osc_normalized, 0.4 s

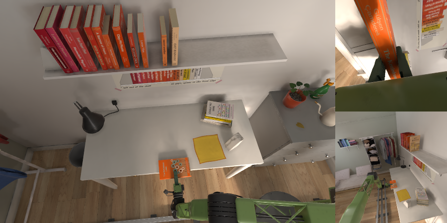R 985 -51 773, 37 -93 -1, 0 -1 100, 26. Base. Camera 941 227 2093, 15 -48 -87, -96 -27 -2

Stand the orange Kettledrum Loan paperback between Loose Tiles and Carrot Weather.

[-0.004, 0.016, 0.071, 0.000, 0.000, 0.000, 0.70, 0.000, 0.000, 0.000]
